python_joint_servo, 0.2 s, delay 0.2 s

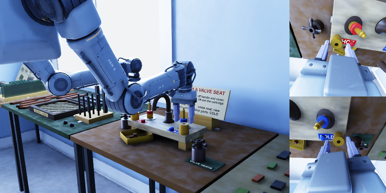R joints 29 -5 -5 72 -9 -100 1, 587 -160 132, 1 1 -100, 25 -97 0, 54. L joints 29 -5 -12 72 8 -100 5, 583 139 132, 1 0 -100, 0 -100 0, 54. Torso joints 601. Base. Camera -298 -852 496, 67 70 -23, 72 -70 -4
right.servo_j([0.501, -0.086, -0.088, 1.252, -0.157, -1.752, 0.021])
right.gripper.move(0.054)
left.servo_j([0.498, -0.087, -0.208, 1.258, 0.133, -1.753, 0.093])
left.gripper.move(0.054)
torso.move(0.601)
base.move(0.000, 0.000, 0.000)

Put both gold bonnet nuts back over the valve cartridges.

right.servo_j([0.502, -0.082, -0.089, 1.252, -0.159, -1.763, 0.019])
left.servo_j([0.502, -0.084, -0.207, 1.250, 0.132, -1.761, 0.091])
